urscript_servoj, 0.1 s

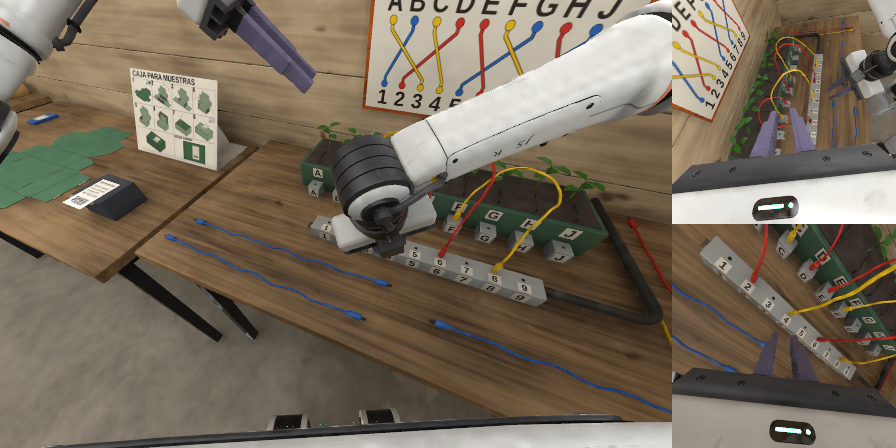R joints 117 18 -112 122 -91 88 92, 402 -121 108, 34 -31 -89, 7 -93 35, 23. L joints 101 18 -65 47 -63 92 -61, 585 29 347, 0 -72 -70, -98 13 -13, 23. Torso joints 316. Base. Camera 148 -4 463, 67 -3 -74, -5 -100 0
servoj([2.0471, 0.3139, -1.9512, 2.1232, -1.5900, 1.5272, 1.5993]) # right
rq_move(209) # right
servoj([1.7715, 0.3217, -1.1329, 0.8223, -1.0914, 1.6066, -1.0689]) # left
rq_move(209) # left
set_torso([0.316])
set_base([0.000, 0.000, 0.0000])

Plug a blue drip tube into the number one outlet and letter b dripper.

servoj([2.0285, 0.3185, -1.9251, 2.0627, -1.5055, 1.5404, 1.4125]) # right
servoj([1.8345, 0.3691, -1.1585, 0.8011, -1.1283, 1.7313, -1.1575]) # left
set_base([0.000, 0.000, -0.0003])
